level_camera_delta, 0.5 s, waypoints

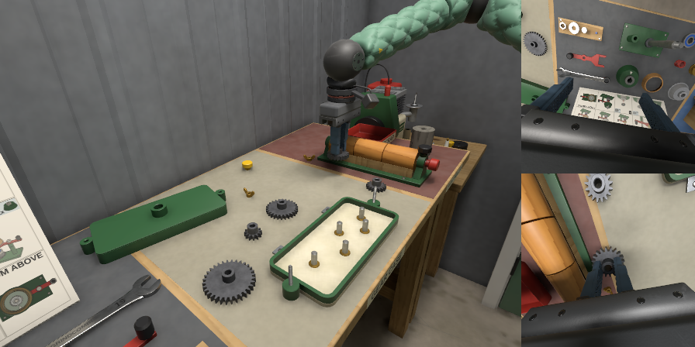R 178 292 700, 0 100 0, -71 0 -70, 20. L -270 91 142, 0 100 0, -71 0 -70, 110. Camera 366, -3 45 89, 100 7 0

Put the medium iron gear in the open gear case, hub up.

R497462421500500500480 L500500500500500500500
